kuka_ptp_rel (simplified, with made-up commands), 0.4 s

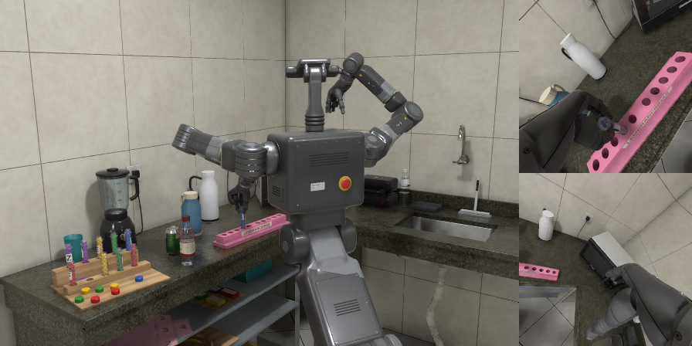R joints 125 63 -71 102 -88 106 -142, 392 -331 538, 0 0 -100, 100 0 0, 96, tips 15 -12 123, 21 106 124, 4 106 125, -13 107 122, -28 104 102. L joints 100 24 -121 110 48 -68 108, 476 74 127, 1 0 -100, -99 -11 -1, 13, tips 15 -30 124, 24 -59 125, 6 -58 125, -10 -43 56, -22 -42 51. Torso joints 330. Base. Camera -1372 790 681, 90 -39 -19, -40 -92 -1

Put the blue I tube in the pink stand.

R: PTP_REL {A1 0.17, A2 -0.13, A3 0.05, A4 -0.22, A5 0.03, A6 0.16, A7 -0.08}
L: PTP_REL {A1 -1.74, A2 -0.97, A3 -1.58, A4 -1.36, A5 -2.22, A6 1.13, A7 1.66}
L: GRIP(0.0)
SET_torso({t1 -1.3})
